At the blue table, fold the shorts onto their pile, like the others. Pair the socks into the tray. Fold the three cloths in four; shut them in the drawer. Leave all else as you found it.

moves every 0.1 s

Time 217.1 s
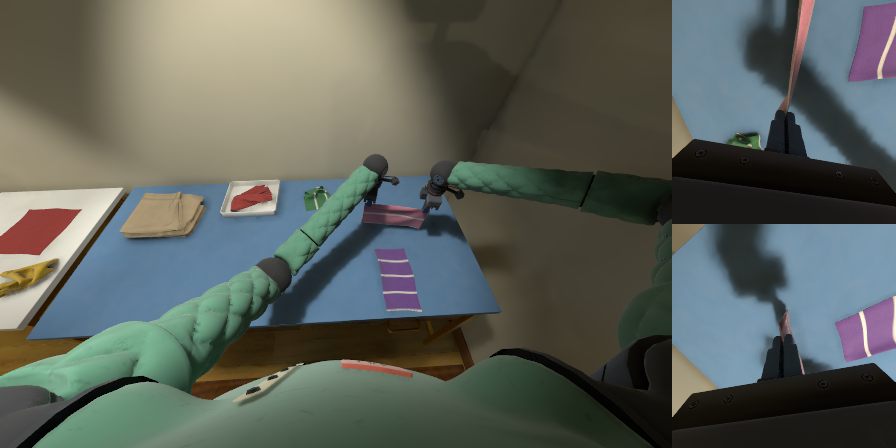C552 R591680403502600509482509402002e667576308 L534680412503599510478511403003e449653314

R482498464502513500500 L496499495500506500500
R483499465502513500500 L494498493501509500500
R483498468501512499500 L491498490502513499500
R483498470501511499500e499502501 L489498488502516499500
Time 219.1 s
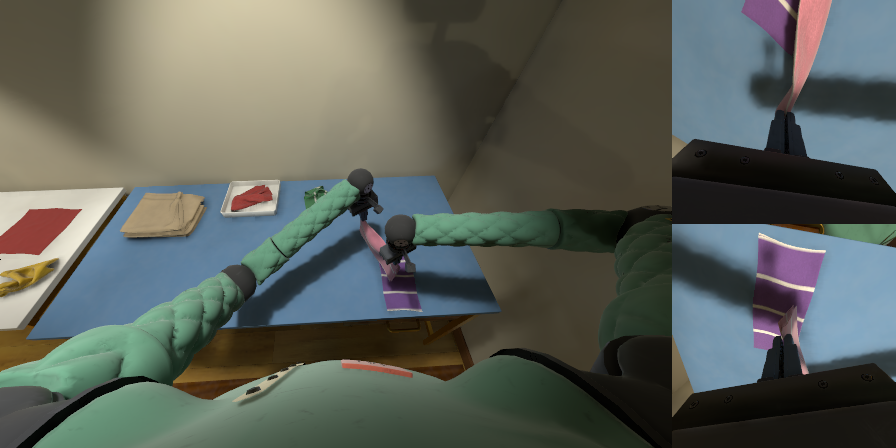C552 R551680342516598507411518458002e660594311 L527681392516599507410517460003e423656310

R477502474500514500500e485516510 L503501483500516499500
R475502473500515500500e482518511 L504501483500515499500
R473502471500517500500e481522510 L504501483500515500500
R473502471500517500500e480523508 L504501484500514500500
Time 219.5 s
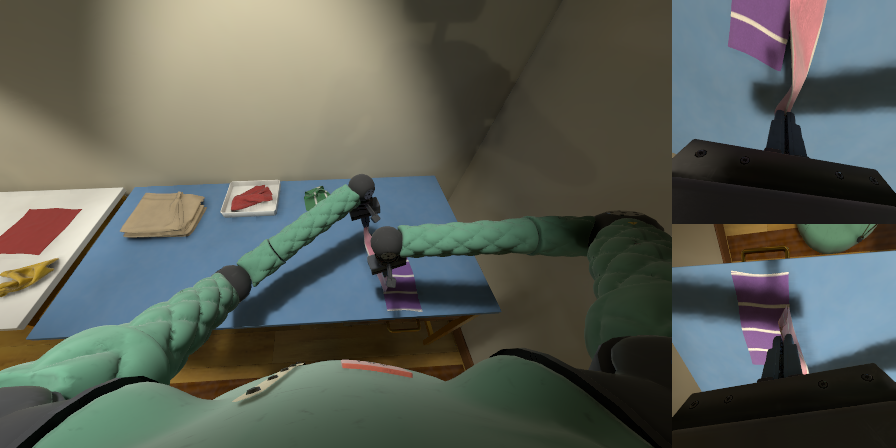C552 R541682330517598503404517480002e653602315 L529682385517598503403518482003e420656310

R478501477500514500500 L503500487500511500500
R484500483500510500500 L502500490500508500500
R491500490500505500500 L501499494500505500500
hold
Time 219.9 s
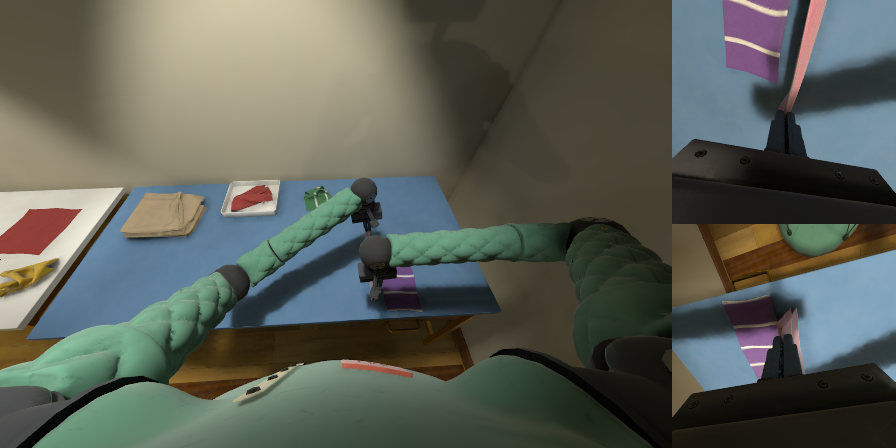C552 R534683323517598501402517495002e648609316 L531683381517598501402517495003e420656310

hold
hold
hold
hold
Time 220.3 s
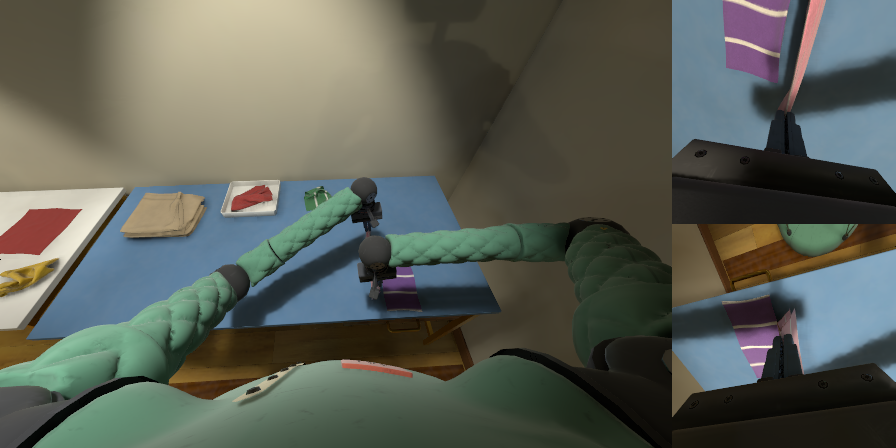C552 R534683323517598501402517495002e647609316 L531682381517598501402517495003e419655310

hold
hold
hold
hold
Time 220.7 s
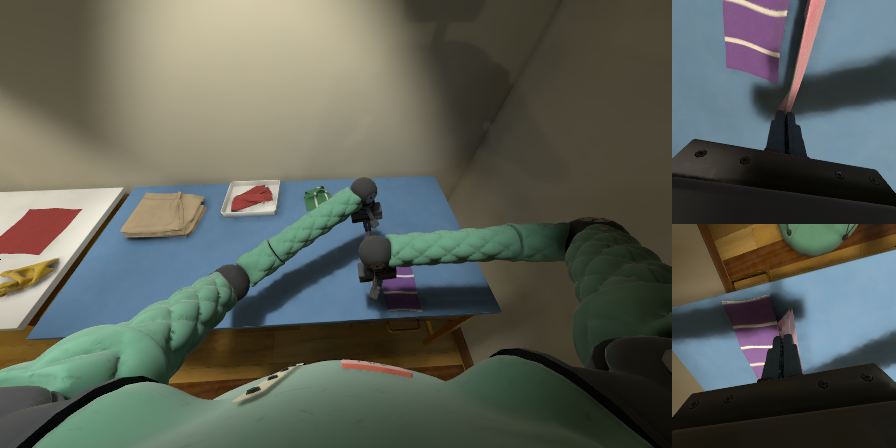C552 R534683323517598501402517494002e648609316 L531682381517598501402517495003e419655310

hold
hold
hold
hold
hold
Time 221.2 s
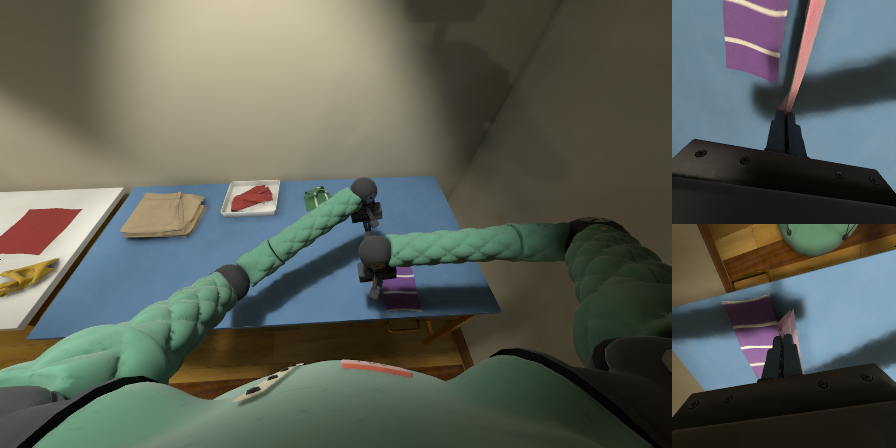C552 R534683323517598501402517494002e647609316 L531682381517598501402517495003e419655310

R496504498500500499500 L496504500500500499500
R493510498500500497500 L492510499500500497500
R486515498500500494500 L485515498500500494500e484506490
R479516497501500492500 L480515498501500492500
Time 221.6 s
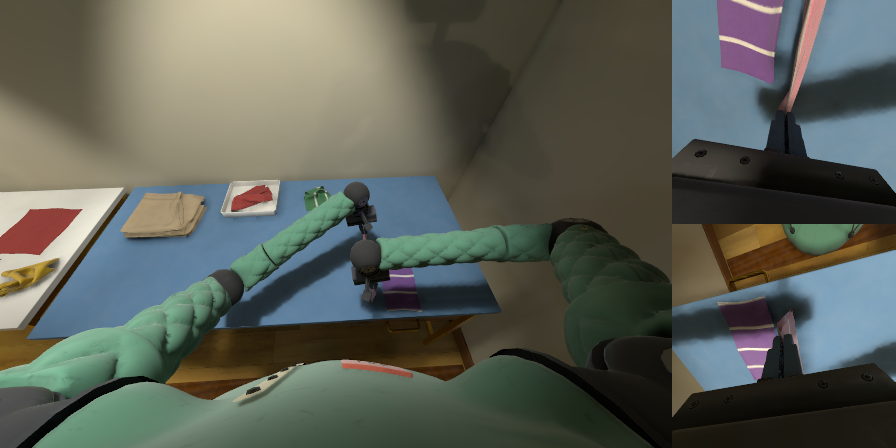C552 R529688323523597501403523494002e641613319 L526687381523597501403523495003e415657307

R476515497501501491500 L476514499501500491500
R476514497500500491500 L476514498501500491500
R476515497500500492500e462516517 L476515497501500492500
R477516497501500493500e463513516 L477516498501500493500
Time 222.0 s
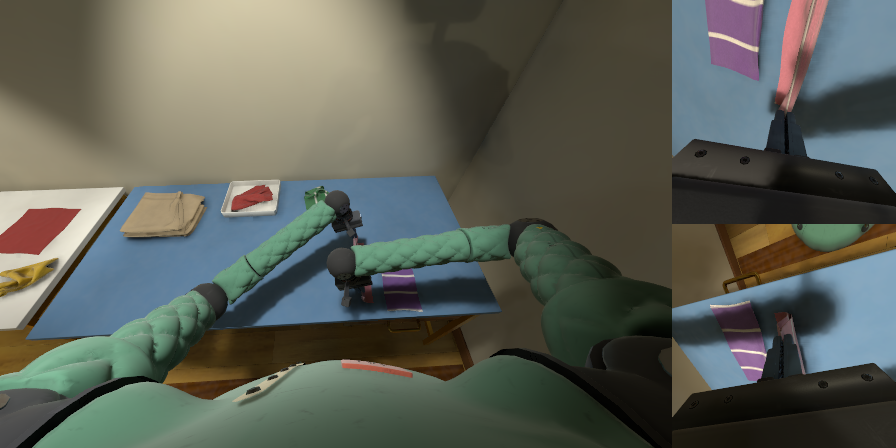C552 R520695322535594501407535495002e627622326 L517694380535594502406535495003e405661298

R477517497501500494500e461504523 L478517498500500494500
R477518498500500495500e458493530 L477518498500500494500
R478517499500500495500e458490529 L477517499501500494500
R477517498500500495500e457492525 L477518498501500495500
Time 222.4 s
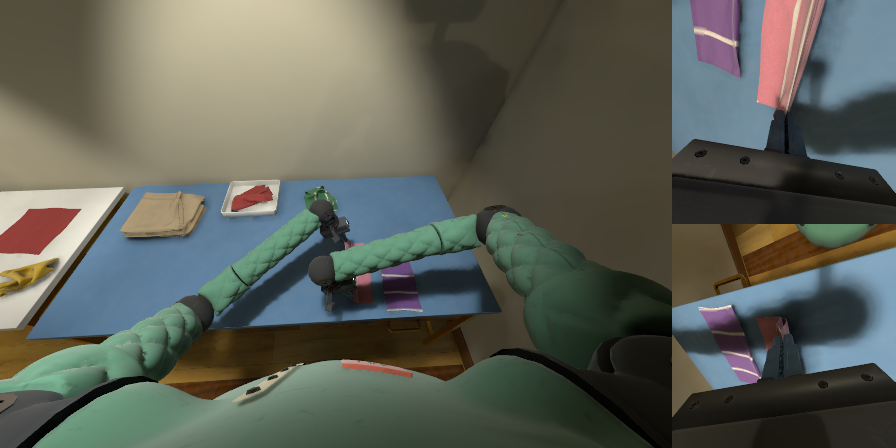C552 R511703322543590502410543495002e609622337 L508703380543590502410543495003e397663289

R477518497500500495500e456495522 L478518498501500495500
R477518497500500495500e458501515 L477518497501500494500
R478517497500500495500e458499514 L478517498500500494500
R479516497500500495500e458498513 L479517498500500495500
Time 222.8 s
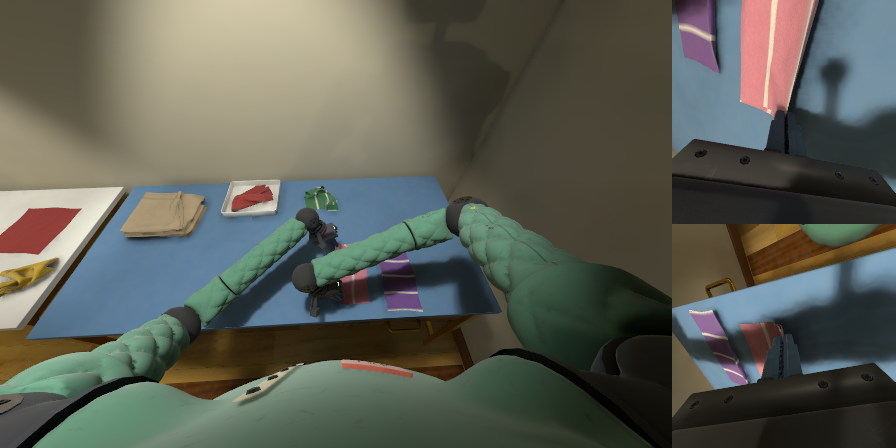C552 R502711321550587503414550495002e592621345 L498711379550587502414550495003e390664282

R483513498501500496500e467502507 L484513499501500496500
R488510498500501497500 L488510498501500497500
R495504498500500499500 L494504499
hold
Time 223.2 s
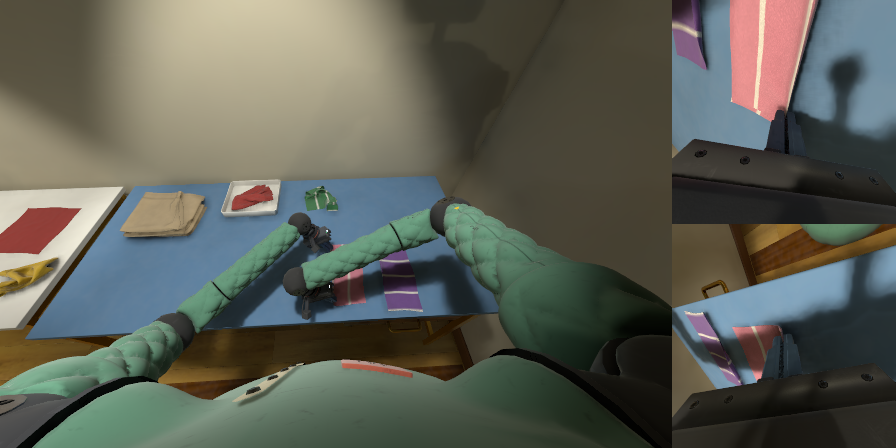C552 R498715321553585503416553495002e582622346 L494715379553585503415553496003e387665277

R501499499 L502498500500500500500
hold
hold
R500497499500500500508 L500497499500500500510
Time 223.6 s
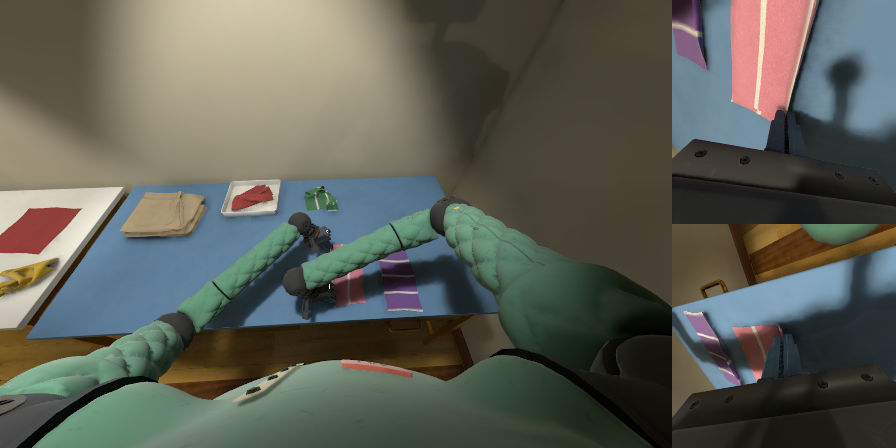C552 R497715321553585503415553495002e581622346 L494715379553585503415553495003e387665278

R501496499500500500518 L501495499500500500518
R501495499 L501495499
R501496499 L501496499
R501497499 L501497499
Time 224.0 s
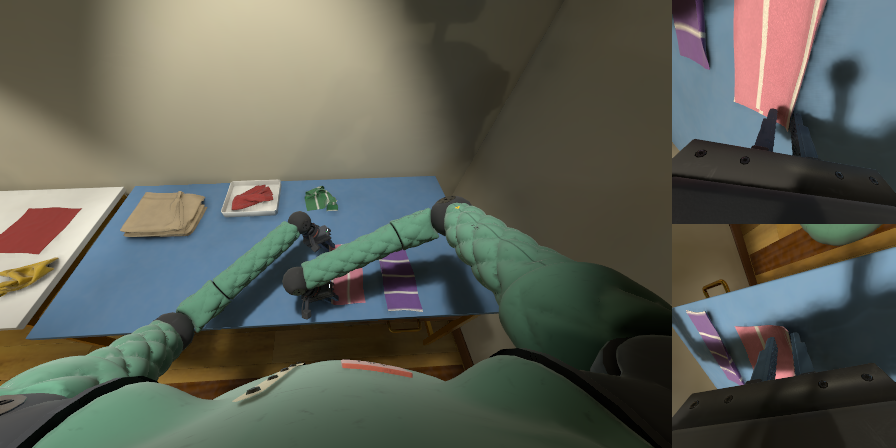C552 R497714321553585503415553495020e582622346 L494713379553585503415553495021e387665278

hold
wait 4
R502499500 L502499499
L503499499
R502499499
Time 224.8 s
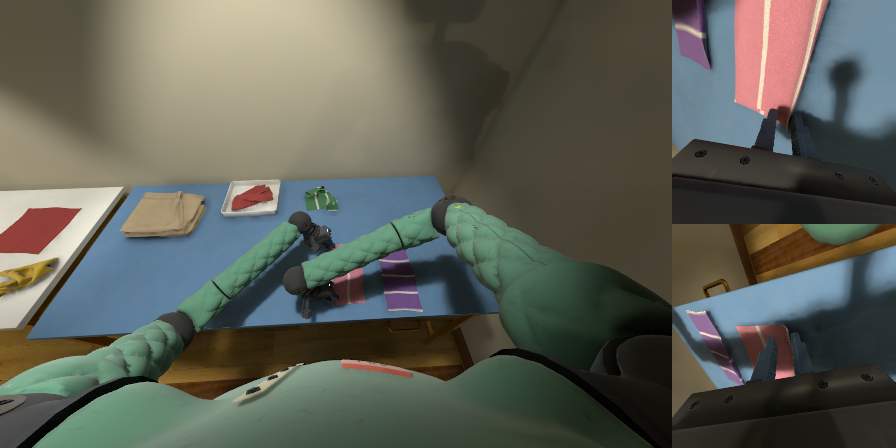C552 R498713321553585503415553495020e582622346 L494713379553585503415553495021e387665278

hold
hold
R495497499 L495497498
R488496499e487499503 L488496498
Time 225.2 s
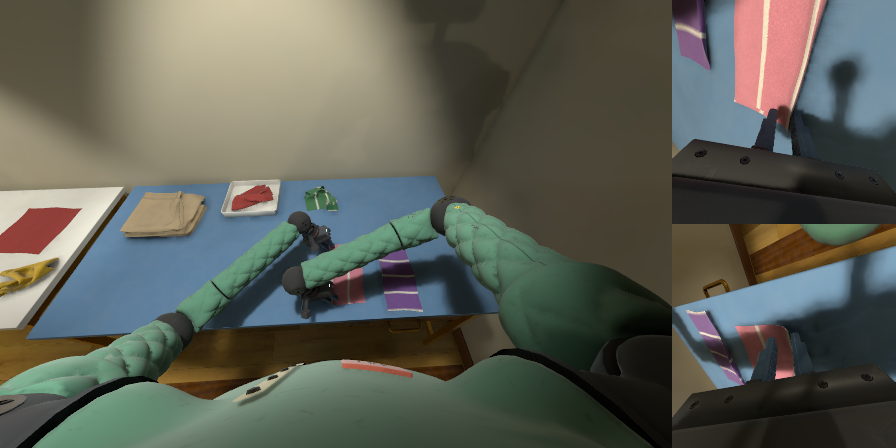C552 R496713321553585503415553495020e581622346 L493713379553585503415553495021e386665278

R480494498e477492509 L480494498
R476492498500500502504e473485513 L476492498500500502504
R478486498500500507500e487484511 L478486498500500507500
R484480499500501511508 L484480499500500511508
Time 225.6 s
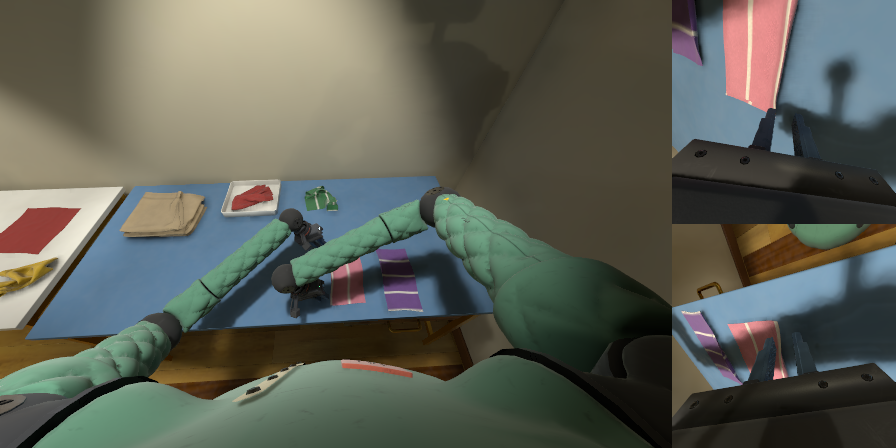C552 R488709321548588503412548495029e574617351 L484709378548588503412548495029e381662277

R490478498499500514500 L489478499499500514500
R493478498499500515500 L493478498499500515500
R495482499499500512500 L494481499499500513500
R496487499500500508500 L495487498499500509500
